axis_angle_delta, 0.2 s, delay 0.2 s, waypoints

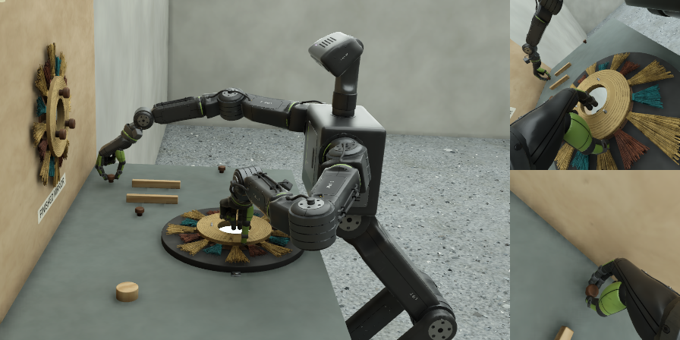R 702 -361 875, 0 -1 -100, 100 10 0, 19, tips 15 30 124, 24 65 125, 7 65 125, -10 40 60, -21 40 55. L 291 120 895, 1 -6 -100, -19 98 -6, 69, tips 15 -5 124, 24 -89 126, 7 -89 126, -10 -40 64, -21 -39 58. Base. Camera 382 1677 1580, -7 -95 -31, -100 6 6

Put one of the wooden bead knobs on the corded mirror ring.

right position: -2.3 2.7 6.0; rotation: 0.00 0.00 1.00 13.5; gripper: 0.5; thumb: 0.2 1.4 -0.4; index: -0.1 -0.8 -0.2; middle: 0.0 -0.8 -0.3; ring: 0.0 0.1 -0.3; little: 0.0 0.0 -0.1
left position: 3.3 3.8 3.2; rotation: 0.41 0.55 0.73 0.7; gripper: 6.9; thumb: 0.0 0.0 0.0; index: 0.0 0.0 0.0; middle: 0.0 0.0 0.0; ring: 0.0 0.0 0.1; little: 0.0 0.0 0.1
base: -0.1 0.0 0.0
